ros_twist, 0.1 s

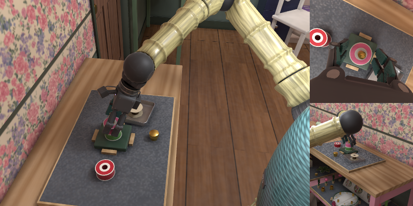R 700 -3 98, 36 14 -92, 34 -94 -1, 74. Camera 380 549 730, 23 -72 -66, -95 -32 2

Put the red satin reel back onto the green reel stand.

twist: {linear: {x: 0.001, y: 0.002, z: 0.038}, angular: {x: 0.00, y: 0.00, z: 0.00}}
gripper: {position: 0.074}
